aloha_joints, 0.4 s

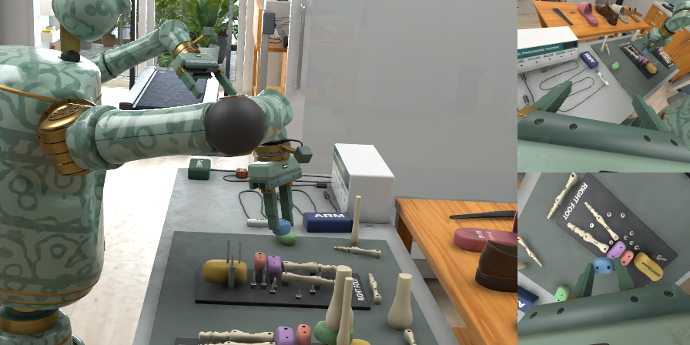R joints 121 48 -108 118 -123 105 89, 467 -234 131, 13 -16 -98, -80 -59 -1, 36. L joints 51 79 -15 115 -82 80 -46, 462 284 278, 37 -73 -57, -86 -51 9, 110. Torso joints 271. Base. Camera -12 -1537 635, 30 91 -28, 95 -30 6
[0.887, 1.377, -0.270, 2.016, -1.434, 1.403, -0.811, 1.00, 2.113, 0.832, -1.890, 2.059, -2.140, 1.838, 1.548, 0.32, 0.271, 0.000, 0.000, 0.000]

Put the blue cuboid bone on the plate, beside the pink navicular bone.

[0.887, 1.377, -0.271, 2.016, -1.435, 1.403, -0.810, 1.00, 2.116, 0.904, -1.883, 2.114, -2.161, 1.936, 1.787, 0.24, 0.271, 0.000, 0.000, 0.000]
